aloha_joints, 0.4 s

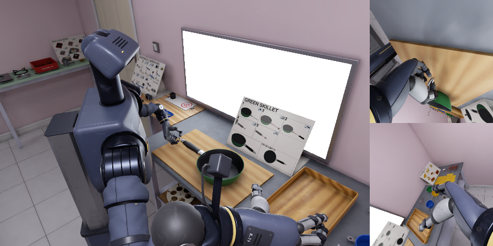R joints -2 57 71 123 86 -94 81, 370 -467 571, 64 67 -38, 68 -72 -12, 96, tips 15 -12 123, 21 106 124, 4 106 125, -13 107 122, -28 104 102. L joints -35 46 29 81 100 -77 125, 308 500 64, 78 -54 -32, 52 28 81, 9, tips 18 -30 107, 18 -64 108, 6 -43 74, -10 -40 66, -22 -39 59. Torso joints 815. Camera 157 -747 949, 12 84 -53, 98 -19 -7
[-0.613, 0.807, 0.505, 1.408, 1.749, -1.351, 2.185, 0.09, 0.018, -0.030, 0.107, 0.018, -0.064, 0.108, 0.006, -0.043, 0.074, -0.010, -0.040, 0.066, -0.022, -0.039, 0.059, -0.041, 0.991, 1.242, 2.150, 1.492, -1.642, 1.419, 1.00, 0.015, -0.012, 0.123, 0.021, 0.106, 0.124, 0.004, 0.106, 0.125, -0.013, 0.107, 0.122, -0.028, 0.104, 0.102, 0.815]

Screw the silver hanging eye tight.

[-0.490, 0.960, 0.326, 1.336, 1.775, -1.508, 2.585, 0.10, 0.018, -0.030, 0.107, 0.018, -0.064, 0.108, 0.006, -0.044, 0.074, -0.010, -0.040, 0.066, -0.021, -0.039, 0.059, -0.041, 0.991, 1.245, 2.150, 1.494, -1.645, 1.419, 1.00, 0.015, -0.012, 0.123, 0.021, 0.106, 0.124, 0.004, 0.106, 0.125, -0.013, 0.107, 0.122, -0.028, 0.104, 0.102, 0.815]
